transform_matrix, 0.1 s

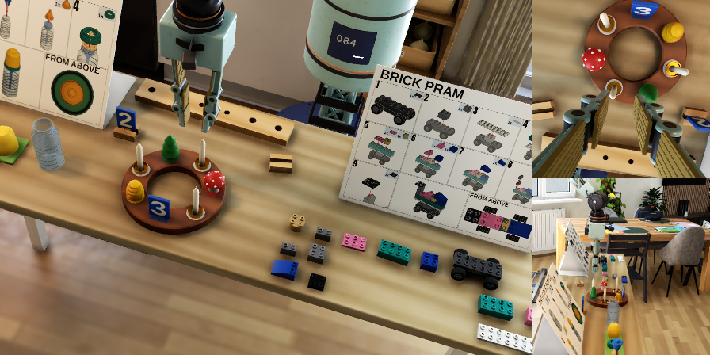R 780 -240 173, 0 0 -100, 0 -100 0, 35. Camera 1690 69 1123, -64 -10 -76, -27 96 10
matrix: 1.000 -0.002 0.003 0.780 -0.002 -1.000 0.002 -0.240 0.003 -0.002 -1.000 0.173; gripper: 0.035

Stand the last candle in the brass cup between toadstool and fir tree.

matrix: 1.000 -0.003 0.003 0.786 -0.003 -1.000 0.002 -0.252 0.003 -0.002 -1.000 0.210; gripper: 0.075
